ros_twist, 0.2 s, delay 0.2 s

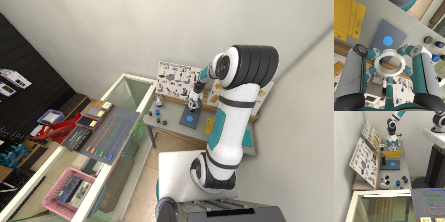R 546 -56 239, 0 0 -100, 75 66 0, 66, tips 0 -40 146, 40 -12 146, 24 34 146, -24 34 146, -37 -12 146. Base. Camera 14 182 927, 57 -3 -82, -5 -100 0

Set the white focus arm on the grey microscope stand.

twist: {linear: {x: 0.000, y: -0.003, z: -0.039}, angular: {x: 0.00, y: 0.00, z: 0.00}}
gripper: {position: 0.051}
thumb: {thumb_x: 0.000, thumb_y: 0.000, thumb_z: 0.000}
index: {index_x: 0.000, index_y: 0.000, index_z: 0.000}
middle: {middle_x: 0.000, middle_y: 0.000, middle_z: 0.000}
ring: {ring_x: 0.000, ring_y: 0.000, ring_z: 0.000}
little: {little_x: 0.000, little_y: 0.000, little_z: 0.000}
cmd_vel: {linear: {x: 0.000, y: 0.000}, angular: {z: 0.00}}
